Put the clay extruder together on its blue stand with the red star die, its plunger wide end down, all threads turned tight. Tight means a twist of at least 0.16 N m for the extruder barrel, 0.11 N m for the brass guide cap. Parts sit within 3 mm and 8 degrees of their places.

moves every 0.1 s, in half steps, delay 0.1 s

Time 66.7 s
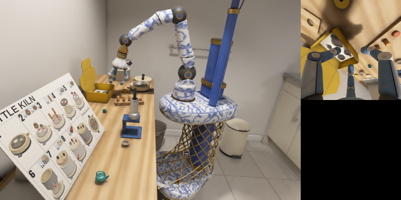C524 R457600545481598496539504408058t500464646i532518647m468519647e540500553

R536514603507494486500
R539518594506496482500
R530524571504496481500
R517528541503496483500
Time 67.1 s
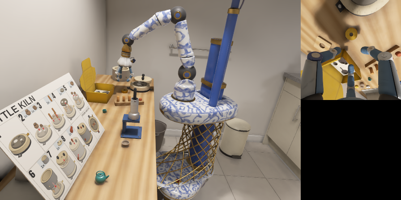C524 R465603567491600499543503410058t500464646i532518647m468519647e540500558

R508522519502498489500
hold
hold
R500500498502500500500
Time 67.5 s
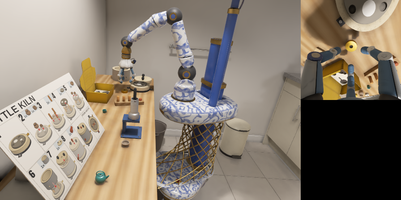C524 R467607573499600500545500410058t500464646i532518647m468519647e535502560

hold
hold
R498516498
R497534497
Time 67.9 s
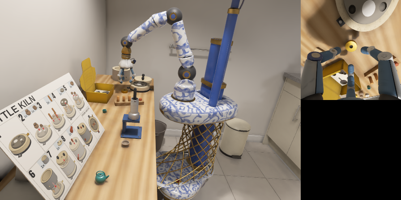C524 R467607573499600501545501410058t500464646i532518647m468519647e535502560

R499552496498500498500
R500558498
R500556500
R500548500t500502500i497499500m502499500
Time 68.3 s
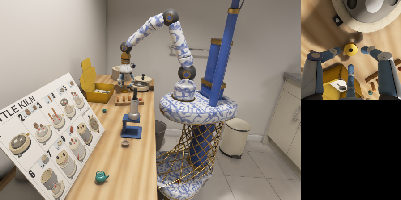C524 R467615572500600500545500410058t500464646i532518647m468519647e530504561

R500536500
R500524500t500507499i491495498m509495498
R500512500t500500501i499499500m501500500
Rt500506499i493495498m508496498
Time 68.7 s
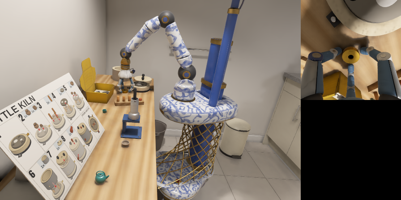C524 R467625572500600500545500410052t500466646i529517646m470517646e525507562

Rt500499501i502501501m498501501
Rt500502500m501499501
Rt500499500m502498501
hold
Rm504497500
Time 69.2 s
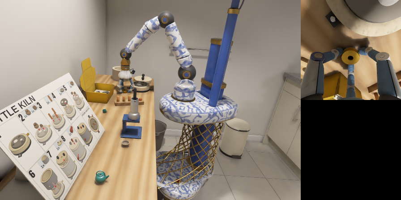C524 R467625572500600500545500410046t500468646i527516646m474515647e525507562

Ri499500500m501500500
Rt500506499i492496498m507496497
Rt500512496i485491494m514492493
Rt500516495i481489492m519489491
Rt500514495
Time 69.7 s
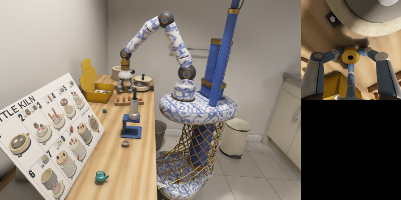C524 R467625572500600500545500410041t500470646i525515646m477513646e525507562

Rm517490492
hold
hold
R500482500
R500466500
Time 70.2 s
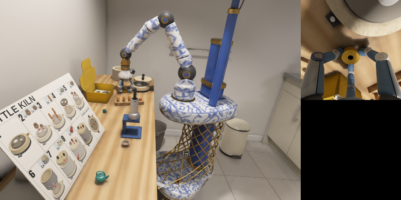C524 R467625572500600500545500410040t500470646i525514646m478513645e525507562

R500460500501496504500
R499460496499490506500
R496458482499482513500
R493452467500474518500
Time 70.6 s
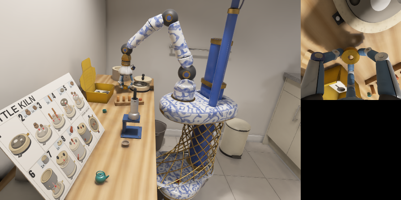C524 R466617572496600499549501413040t500470646i525514646m478513645e530504561

R486448446502468518500
R477446429501466516500
R470454416501464512500m516490493
R468460409502462510500
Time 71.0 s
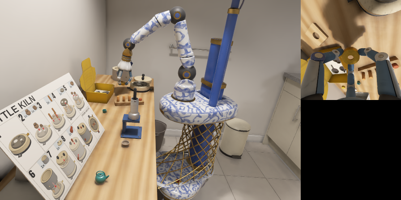C524 R463608562485599498565508424040t500470646i525514646m478513645e539500558

R469468402502460508500
R472472400502460508500
R476476399502462510500
R483478399502462510500
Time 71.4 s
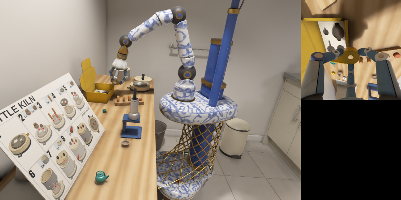C524 R456600539479598495585515449040t500470646i525514646m478513646e540500554

R491478400500462510500
R498474402502462510500
R504470403502462508500
R508468402502462508500
